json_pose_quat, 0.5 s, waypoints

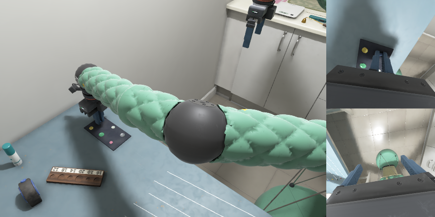R 542 36 1154, 0 0 -100, 0 -100 0, 110. L 929 462 866, 0 0 -100, 0 -100 0, 9. Camera 353 871 1560, 41 -60 -69, -82 -57 1
{"right": {"position": [0.542, 0.036, 1.154], "rotation": [0.001, 1.000, 0.000, -0.001], "gripper": 0.110}, "left": {"position": [0.929, 0.462, 0.866], "rotation": [0.000, 1.000, 0.002, 0.000], "gripper": 0.009}}

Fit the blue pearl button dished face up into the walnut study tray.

{"right": {"rotation": [0.001, 1.000, 0.000, 0.000]}, "left": {"position": [0.911, 0.485, 0.894], "rotation": [0.001, 1.000, 0.000, 0.001], "gripper": 0.006}}
